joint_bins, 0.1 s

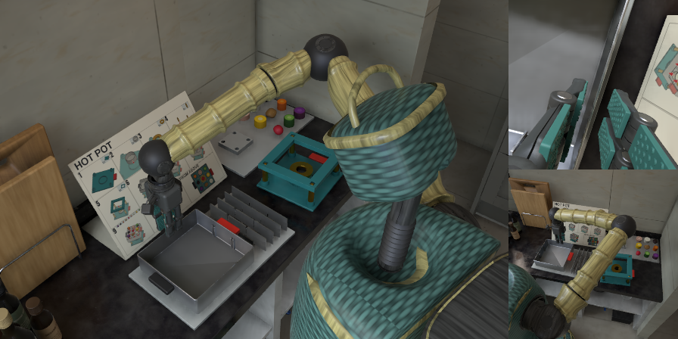R joints 111 17 71 107 -74 -73 -16, 632 108 97, 0 -1 -100, 99 17 0, 24. Torso joints 509. Base. Camera -230 523 1121, 58 -47 -67, -64 -77 -1

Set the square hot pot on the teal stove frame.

127 127 126 128 126 131 129 55 128 128 128 128
